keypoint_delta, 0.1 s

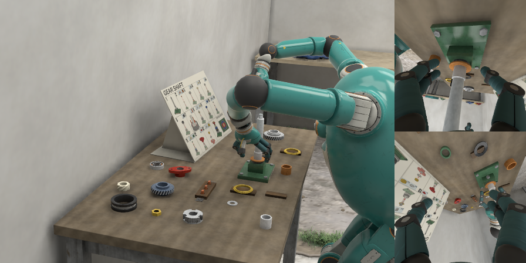R 226 566 2056, -32 80 -50, 75 -12 -66, 107, tips 0 -63 146, 12 61 147, -12 61 147. L 229 686 1791, 33 83 46, -89 10 45, 77, tips 0 48 145, 12 -47 147, -12 -46 147. Camera 766, 1 32 95, 100 -3 0

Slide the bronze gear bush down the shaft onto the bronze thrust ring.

R502508486518498474510502512t500506500i500489500m500489500 L474494470526499502515497468t500501500i500499500m500499500
